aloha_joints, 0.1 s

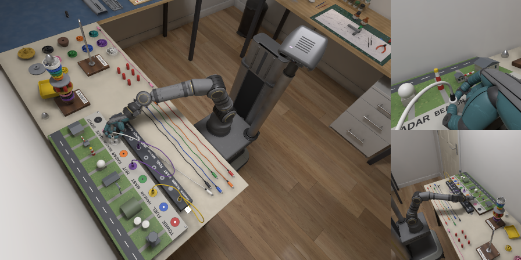R joints 10 19 -17 83 60 31 2, 641 -131 61, 58 56 -59, 70 -71 1, 2, tips 15 28 90, 16 49 92, 5 38 54. Torso joints 231. Base. Camera 805 411 987, -43 -33 -84, -75 65 13
[0.167, 0.335, -0.295, 1.449, 1.042, 0.539, 0.042, 0.03, 0.015, 0.028, 0.090, 0.016, 0.049, 0.092, 0.005, 0.038, 0.054, 0.231, 0.000, 0.000, 0.000]

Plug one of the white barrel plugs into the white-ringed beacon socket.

[0.150, 0.337, -0.306, 1.454, 1.003, 0.526, 0.051, 0.00, 0.015, 0.033, 0.088, 0.016, 0.045, 0.090, 0.005, 0.038, 0.054, 0.231, 0.000, 0.000, 0.000]
